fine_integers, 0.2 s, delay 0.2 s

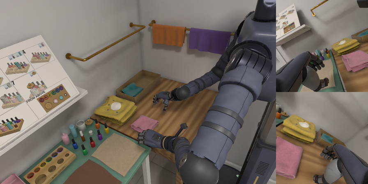R 467 -25 91, 25 -4 -97, 90 -36 25, 60, tips 15 9 125, 21 84 125, 4 84 125, -12 85 122, -28 87 109. L 415 253 102, 50 -22 -84, -86 -6 -50, 34, tips 15 -22 124, 21 -71 125, 4 -71 125, -12 -72 122, -28 -74 109. Base. Camera 96 819 858, 43 -70 -58, -88 -47 -8
46682,-2454,9083,24410,16625,2694,5979,1509,928,12452,2102,8407,12514,404,8407,12512,-1233,8497,12175,-2763,8666,10938,41462,25266,10166,-20026,19994,-7893,3362,1500,-2230,12408,2076,-7097,12521,368,-7087,12504,-1242,-7175,12189,-2801,-7370,10889,0,0,0

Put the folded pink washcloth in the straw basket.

46709,-2340,9146,24354,16740,2713,5977,1517,923,12412,2100,8395,12494,401,8357,12506,-1230,8492,12143,-2755,8665,10939,41408,25367,10162,-20062,19946,-7871,3374,1515,-2218,12407,2073,-7103,12519,371,-7094,12500,-1239,-7181,12185,-2799,-7388,10890,-3,-1,1283
